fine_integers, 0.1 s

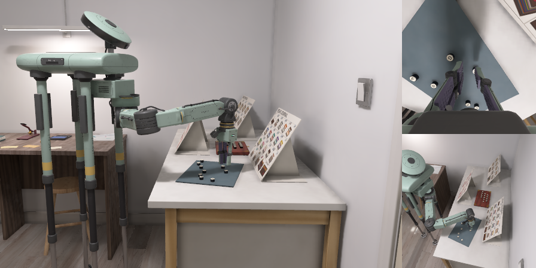R 732 -40 58, 0 0 -100, 79 -61 0, 24. Base. Camera 1022 -1515 462, -26 95 -19, 96 27 1
73198,-4049,5803,-28181,-13813,2,2444,0,0,0

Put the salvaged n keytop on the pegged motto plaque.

73611,-5907,4903,-28496,-13356,26,2445,4,-1,0
